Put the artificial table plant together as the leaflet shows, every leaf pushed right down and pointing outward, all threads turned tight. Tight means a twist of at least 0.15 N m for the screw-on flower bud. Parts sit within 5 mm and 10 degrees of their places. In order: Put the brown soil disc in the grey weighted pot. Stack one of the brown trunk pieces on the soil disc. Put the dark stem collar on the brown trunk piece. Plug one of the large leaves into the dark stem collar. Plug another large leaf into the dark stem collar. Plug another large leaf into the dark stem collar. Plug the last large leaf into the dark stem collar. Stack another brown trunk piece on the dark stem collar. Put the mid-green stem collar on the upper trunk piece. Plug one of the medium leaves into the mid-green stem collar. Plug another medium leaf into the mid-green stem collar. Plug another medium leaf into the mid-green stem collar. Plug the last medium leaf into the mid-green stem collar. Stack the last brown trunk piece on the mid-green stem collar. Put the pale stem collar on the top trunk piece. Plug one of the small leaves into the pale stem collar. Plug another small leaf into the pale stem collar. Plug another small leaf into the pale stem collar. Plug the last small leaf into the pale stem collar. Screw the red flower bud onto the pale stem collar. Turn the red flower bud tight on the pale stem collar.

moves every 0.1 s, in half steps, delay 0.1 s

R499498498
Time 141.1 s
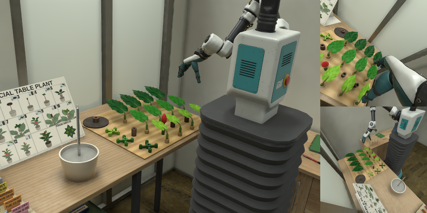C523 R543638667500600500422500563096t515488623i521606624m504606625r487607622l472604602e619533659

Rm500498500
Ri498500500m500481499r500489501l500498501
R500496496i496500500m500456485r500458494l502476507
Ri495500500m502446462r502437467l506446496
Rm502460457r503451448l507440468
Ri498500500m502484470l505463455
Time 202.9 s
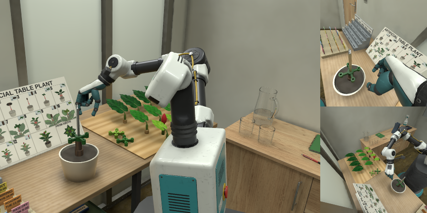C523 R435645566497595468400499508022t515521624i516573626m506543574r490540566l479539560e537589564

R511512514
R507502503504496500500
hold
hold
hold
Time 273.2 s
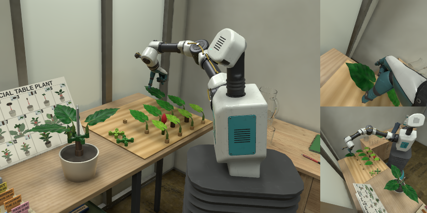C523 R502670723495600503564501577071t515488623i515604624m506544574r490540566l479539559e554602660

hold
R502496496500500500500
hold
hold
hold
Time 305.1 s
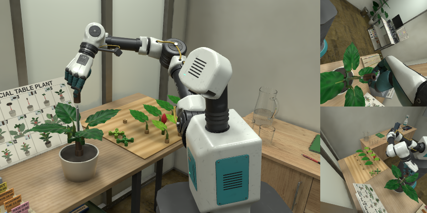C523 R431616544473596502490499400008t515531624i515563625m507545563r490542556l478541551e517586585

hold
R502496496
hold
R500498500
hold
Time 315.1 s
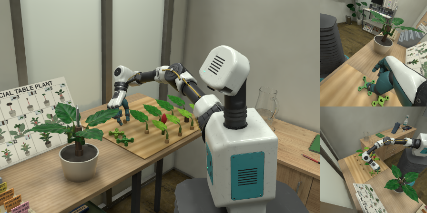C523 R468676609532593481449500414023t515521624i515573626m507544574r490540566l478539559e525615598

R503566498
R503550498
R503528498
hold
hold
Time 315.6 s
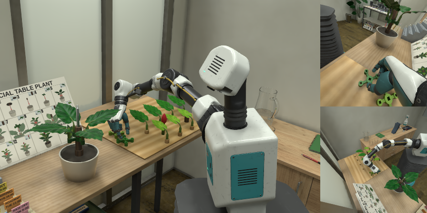C523 R468691609532593481449500414023t515521624i515573626m507544574r490540566l478539559e521620597

hold
R504496495
R504498495
R505506497500502500500
R508516497
R508524497
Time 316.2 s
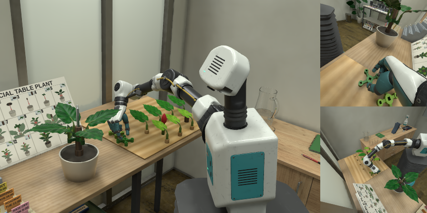C523 R468692609532593481449500414023t515521624i515573626m507544574r490540566l478539559e521620597

R507524496
R505514497
hold
hold
hold
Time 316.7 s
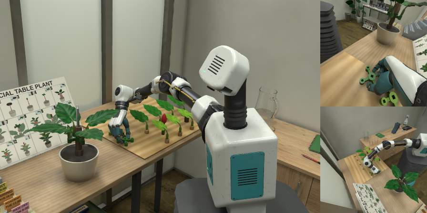C523 R468697609532593481448500415023t515521624i515573626m507544574r490540566l478539559e520622597

hold
hold
R504494495
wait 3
Rt500505500i500494500
hold
Ri500494500
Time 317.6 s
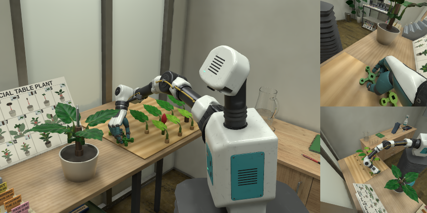C523 R468697609532593481448500415021t515522624i515571626m507544574r490540566l478539559e520622597

Rt500504500i500494500
Rt500504500i500494500
Rt500504500i500493500
Rt501504499i501494498
Rt501513497i502486495m500500497r500501498l501500498
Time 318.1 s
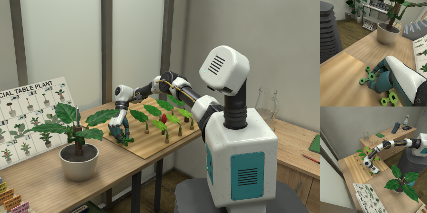C523 R468697609532593481448500415012t515527624i515564626m507544574r490540566l478539559e520622597

Rt502522493i504479491r500500497
Rt502523492i504479491m500500497r500500497l501500497
R505492497t502524492i504478492m500500497r500500497
R505480497m500500497r500500497l500500498
R505462497m500500497r500500497l500500498
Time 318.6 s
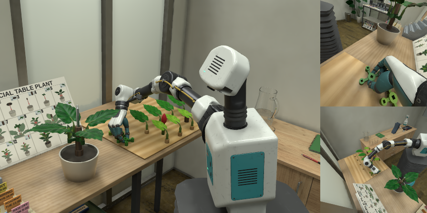C523 R468697609532593481448500414010t515528624i516562625m507544571r490540562l479539556e520621597

R502436496m500500497r500500497l500500498
R504410495
R504382495i503477491m500500497r500501497l500501498
R502364492
R496356479499502498500t504523492m500500497l500501498
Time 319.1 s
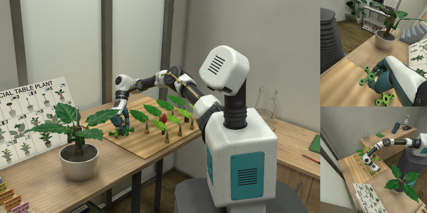C523 R468684609532593481448500414010t515528624i517562626m507544567r490540559l479540554e526616599

R489356464
R481364444499504498500t509522493i497477490m500501498r499501499l500501499
R472370430500506500500
R468376421500508500500t510521493i495476489r500502499
R467380419500508500500t511521493i492475488
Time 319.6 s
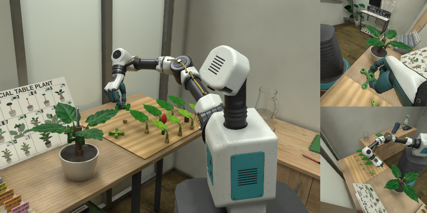C523 R465651601532593480446500416007t512530623i527560626m507545563r490541556l478541551e530604598

R471390424499508498500t512521493i495475489
R474404433497506499500t507523492i504480492
R481426448498506501500t499524492
R486448464
R495472482
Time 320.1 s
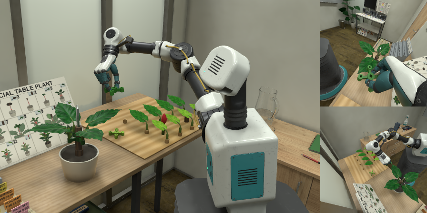C523 R457624583531593478441500419010t524528624i516561625m507545562r490543556l478542551e527590591

R500486493t497522493i504479492r499500500
hold
Rt496522492i503478491
hold
hold
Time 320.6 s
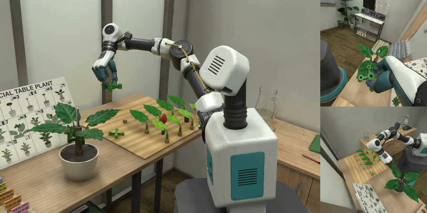C523 R456620581530593478440500420010t521528624i516562626m507545562r490543556l478542551e527588590

hold
R503498498
R503500498t497522493
hold
hold
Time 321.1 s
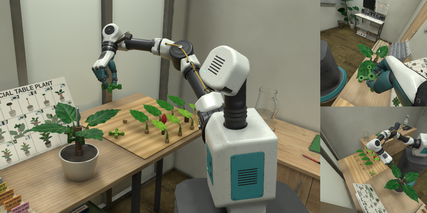C523 R456621581530593478441500420010t519528624i515562625m507545562r490543556l478542551e527588590

hold
R503494498
R505482497e500490500
R505464497e502472499
R507448496e500454496
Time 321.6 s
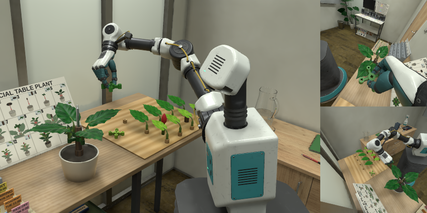C523 R456619581530593477440500420011t517528624i515562625m507545562r490543556l478542551e527588590

R505444497501500502500e497450495
R503448498e494452494
R499460498e492458495
R498480497499500498500e492474498
hold
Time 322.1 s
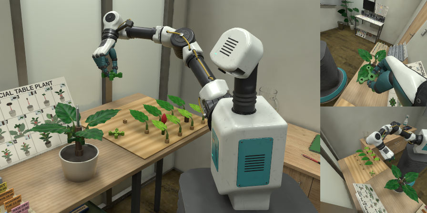C523 R456608581529593478441500420011t516528624i515562625m507545562r490543556l478542551e527576588

Rt499523492i504477491
hold
R503494498
hold
R500496493
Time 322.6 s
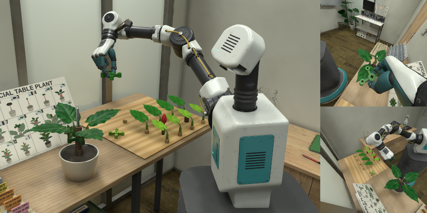C523 R456608581530593477440500420010t513528624i515562626m507545562r490543556l478542551e527574588

R490500478500504500500t503519494i504481493
R475506457502508499500t502512497i502488496
R455510429503512501500t503510498i502489497
R438516407501516502500
R425520386501520502500t502513497i501487496
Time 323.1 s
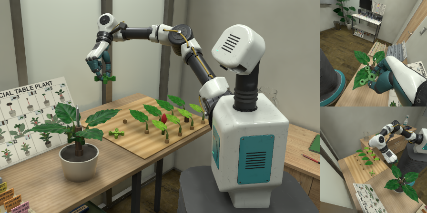C523 R451610574530593477437501422011t514528624i516562626m507545562r490543556l478542551e525572586

R419524381500522500500t502516496i502485495
R421524384501524502500t502518495i503483494
R435528402499522503500t502520494i503481493
R463534438502518506500t503522493i504478492
R486536471502512506500t503523492i504477491
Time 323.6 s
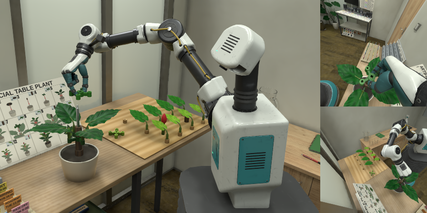C523 R431617546525593473424501435011t514528624i515562626m507545562r490543556l478542551e515565574

R500522493
Ri501478491
R502498499501500502500t504515496i499484495
Rt504510498i498489497
R502496496
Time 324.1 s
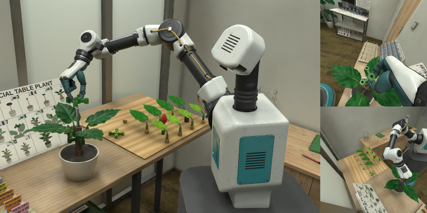C523 R430621544522594473422500438011t515528624i516562626m507545562r490543556l478542551e515565574

hold
Rt501511497i502489496
R503496501498502504500
R503498501496504505500
R503500501
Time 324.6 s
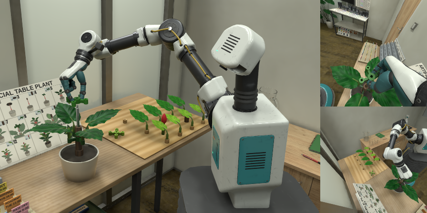C523 R430621544521594472421499438011t516528624i515562626m507545562r490543556l478542551e516565574

R503502498
R503502498498500501500
R503502498
R502502499
R502504499t500511497
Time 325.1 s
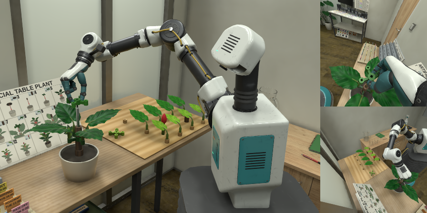C523 R430623544519594470421496439011t516528624i515562626m507545562r490543556l478542551e517566576

R502506496
R502506496
R503508498
R503508498
R503506498
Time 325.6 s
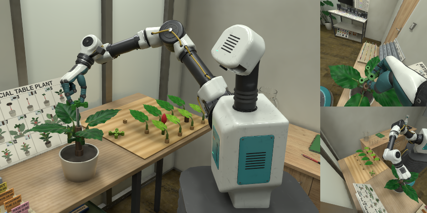C523 R430625544519593470421496439011t516528624i515562626m507545562r490543556l478542551e516567576

R503506498
R503506498
R503506498
R502506499
R503506498
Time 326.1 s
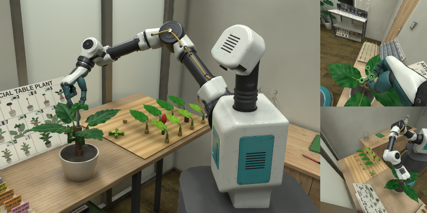C523 R430628544519594470421496439011t516528624i515562626m507545562r490543556l478542551e516568577

R502502496
hold
Rt499511497
hold
hold
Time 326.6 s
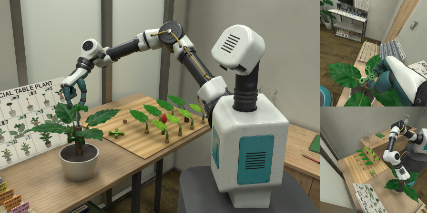C523 R430629544519593470421496439011t515528624i515562626m507545562r490543556l478542551e516568577

R503508498
R503528498
R502550499
R502562499
R502562499
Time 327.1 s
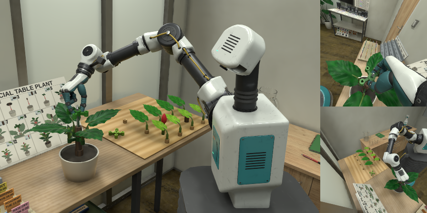C523 R430635544519593470421496439011t514528624i515562626m507545562r490543556l478542551e515570578

R503554498
R503534498t502511497
hold
hold
hold
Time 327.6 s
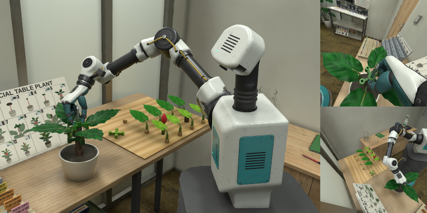C523 R430645544519593470421496439011t515528624i515562626m507545562r490543556l478542551e512574579

hold
Rt501510498i501490497
Rt501504499i501496499
Rt500499500i500501500
Rt500497500i500503500
Rt500496500i500504500
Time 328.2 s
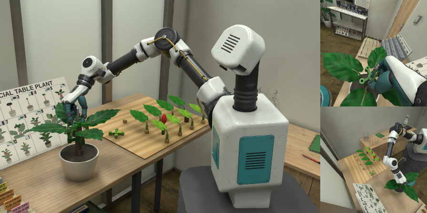C523 R430645544519593470421496439013t515526624i515564626m507545562r490543556l478542551e513574579

Rt500493500i500509500m500500502r500499502l500499502
Rt500497500i500507500m500498507r500498506l500499503
Rm500499508r500500505l501497504
Rm499499507r500499503l501499505
R500488500m499500505r500500502
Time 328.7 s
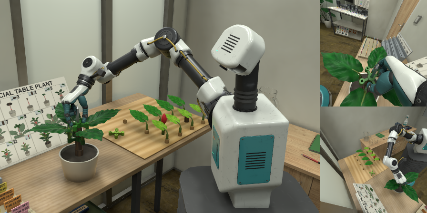C523 R430645544519593470421496439022t515521624i515572626m507543569r490541561l478540554e513574579

R496474505r500500502l500501503
R492454510m500500502r500500502l500500502
R488440515r500500502
R486428519r500500502
R485424521
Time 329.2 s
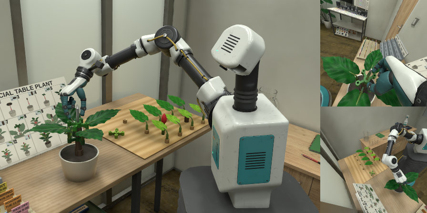C523 R427637547519594470421496439022t515521624i515573626m506543574r490541564l478539559e513572578

R486430519r500499501
R490446514r500499501
R494468506
hold
R502494499
